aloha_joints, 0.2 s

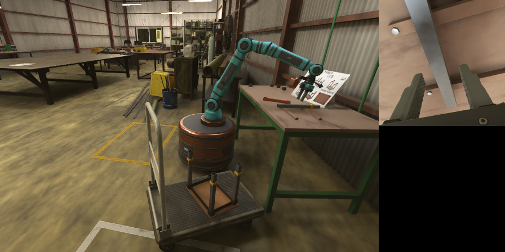R joints 30 20 91 -8 83 154, 670 -392 810, -27 1 -96, -4 -100 0, 47. Base. Camera -163 -1858 1214, -1 91 -40, 100 1 1
[0.532, 0.349, 1.587, -0.132, 1.447, 2.682, 0.43, 0.000, 0.000, 0.000]

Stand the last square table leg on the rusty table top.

[0.506, 0.389, 1.544, -0.157, 1.517, 2.700, 0.43, 0.000, 0.000, 0.000]
